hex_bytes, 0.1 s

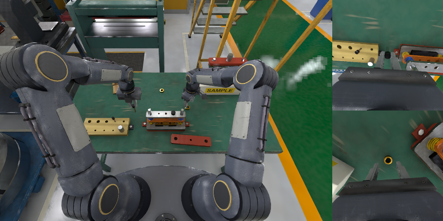R 143 706 529, 0 100 0, -71 0 -71, 51. L -181 621 452, 0 100 0, 100 0 0, 17. Base. Head 0 56. Camera 766, 0 83 56, 100 0 0

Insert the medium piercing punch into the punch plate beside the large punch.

80080080080080080089981591577F800800800FFF800800800800800
